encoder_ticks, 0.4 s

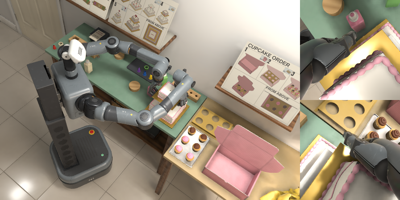R joints 74 63 -55 68 -102 101 -96, 627 -262 184, -19 43 -88, 37 -80 -47, 0, tips 67 95 79, 27 81 105, 6 85 111, -16 79 106. L joints 105 9 -81 45 -73 88 -8, 553 -211 194, 27 -58 -77, 33 -70 64, 0, tips 67 -95 79, 27 -82 105, 6 -85 111, -16 -79 105. Torso joints 572. Base. Camera -156 -1057 1632, 35 47 -81, 88 -47 10
2894,2763,1424,2820,890,3195,952,0,67,95,79,27,81,105,6,85,111,-16,79,106,3248,2151,1125,2564,1213,3052,1957,0,67,-95,79,27,-82,105,6,-85,111,-16,-79,105,572,0,0,2048

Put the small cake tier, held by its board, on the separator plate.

2919,2698,1413,2725,873,3175,920,0,66,95,79,27,80,104,6,85,111,-16,79,105,3243,2125,1109,2478,1207,3063,1899,0,67,-96,79,27,-80,104,6,-85,111,-16,-79,106,572,0,0,2048
